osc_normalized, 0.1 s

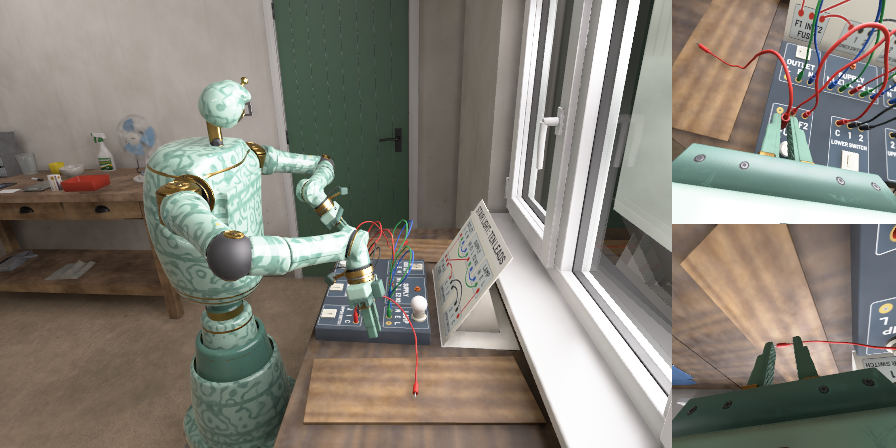R 543 -319 125, 23 -26 -94, 15 96 -23, 25. L 429 165 156, 63 2 -78, 2 -100 -1, 10. Base. Camera 623 -1115 717, -17 91 -37, 98 16 -7

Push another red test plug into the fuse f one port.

[0.092, -0.035, -0.023, 0.033, -0.066, -0.270, 0.54, 0.078, 0.026, -0.103, 0.000, -0.120, -0.002, 1.00, 0.000, 0.000, 0.000]
